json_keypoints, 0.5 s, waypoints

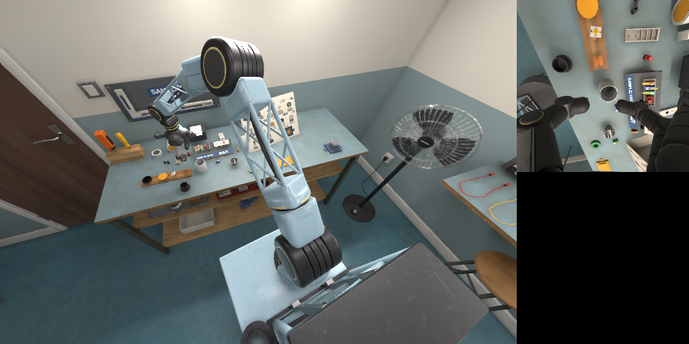R 782 239 174, 4 -4 -100, 92 -38 5, 41, tips 0 -33 158, 30 125 157, 0 31 160, -30 124 157. Base. Camera 7 171 858, 55 -27 -79, -43 -90 0
{"arm": {"points": [776.9, 243.0, 293.4, 753.8, 250.4, 171.9, 810.5, 226.9, 175.2], "thumb": [0.0, -33.4, 157.7], "index": [30.3, 124.9, 156.6], "middle": [0.0, 31.3, 160.2], "ring": [-30.3, 124.2, 156.7]}, "base": [0.0, 0.0, 0.000]}

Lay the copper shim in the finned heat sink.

{"arm": {"points": [795.1, 292.5, 209.6, 766.7, 300.7, 89.4, 825.3, 283.3, 89.9], "thumb": [0.0, -34.1, 158.1], "index": [30.3, 125.0, 156.6], "middle": [0.0, 31.6, 160.3], "ring": [-30.3, 124.3, 156.6]}}
